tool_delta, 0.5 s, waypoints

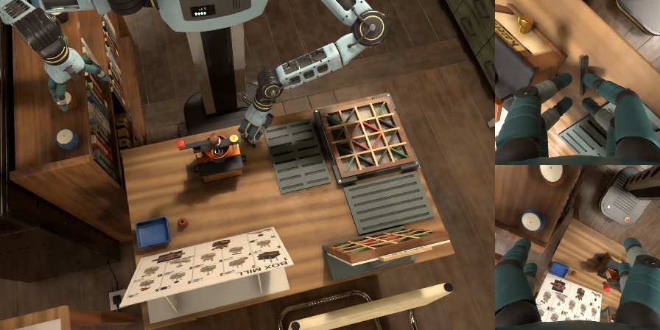R -448 879 558, 0 100 0, 73 0 68, 112, tips 19 -66 131, 19 66 131, -19 66 131, -19 -66 131. L -13 1189 563, -26 91 -31, 59 41 70, 12, tips 19 14 131, 19 -14 131, -19 -14 131, -19 14 131. Base. Camera 1232, -2 93 36, 100 2 0

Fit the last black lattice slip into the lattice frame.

R500500500r500500500 L498508531498501503501t500500501i500500500m500500500r500500500 B500500500
